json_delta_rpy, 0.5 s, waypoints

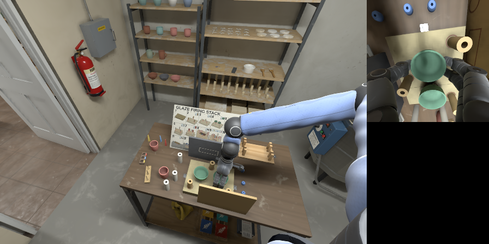R 513 -335 75, 0 1 -100, -77 64 0, 67, tips 0 -46 176, 15 44 178, -15 45 178. Base. Camera 136 -29 906, 71 -18 -68, -25 -97 0

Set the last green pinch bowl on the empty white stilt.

{"arm": {"position": {"x": -0.7, "y": -0.5, "z": -0.1}, "grip": 0.48, "thumb": {"thumb_x": 0.0, "thumb_y": -4.3, "thumb_z": 0.3}, "index": {"index_x": 0.0, "index_y": 3.9, "index_z": 0.2}, "middle": {"middle_x": 0.0, "middle_y": 3.9, "middle_z": 0.2}}}
